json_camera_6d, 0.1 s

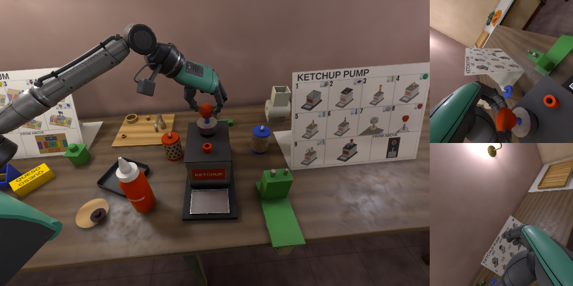R 384 -172 61, -57 -23 79, 82 -21 53, 96, tips 15 -12 123, 21 106 124, 4 106 125, -13 107 122, -28 104 102. L -20 -92 519, 9 49 87, -100 5 7, 33, tips 11 -19 124, 23 -67 125, 5 -67 124, -10 -43 55, -22 -42 51. Base. Head 22 39. Camera 520, -4 -71 -70
{"right": {"position": [0.384, -0.172, 0.061], "rotation": [-0.046, -0.951, -0.307, 0.818, -0.212, 0.535], "gripper": 0.096, "thumb": [0.015, -0.012, 0.123], "index": [0.021, 0.106, 0.124], "middle": [0.004, 0.106, 0.125], "ring": [-0.013, 0.107, 0.122], "little": [-0.028, 0.104, 0.102]}, "left": {"position": [-0.020, -0.092, 0.519], "rotation": [0.007, 0.870, -0.493, -0.996, 0.049, 0.073], "gripper": 0.033, "thumb": [0.011, -0.019, 0.124], "index": [0.023, -0.067, 0.125], "middle": [0.005, -0.067, 0.124], "ring": [-0.010, -0.043, 0.055], "little": [-0.022, -0.042, 0.051]}, "base": [0.000, 0.000, 0.000], "head": [0.386, 0.682]}

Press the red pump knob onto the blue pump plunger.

{"right": {"position": [0.384, -0.174, 0.065], "rotation": [-0.046, -0.952, -0.304, 0.818, -0.210, 0.535], "gripper": 0.096, "thumb": [0.015, -0.012, 0.123], "index": [0.021, 0.106, 0.124], "middle": [0.004, 0.106, 0.125], "ring": [-0.013, 0.107, 0.122], "little": [-0.028, 0.104, 0.102]}, "left": {"position": [-0.021, -0.092, 0.521], "rotation": [0.003, 0.864, -0.503, -0.997, 0.042, 0.066], "gripper": 0.018, "thumb": [0.019, -0.062, 0.107], "index": [0.021, -0.046, 0.117], "middle": [0.006, -0.047, 0.116], "ring": [-0.010, -0.043, 0.055], "little": [-0.022, -0.042, 0.051]}, "base": [0.000, 0.000, 0.000], "head": [0.386, 0.681]}
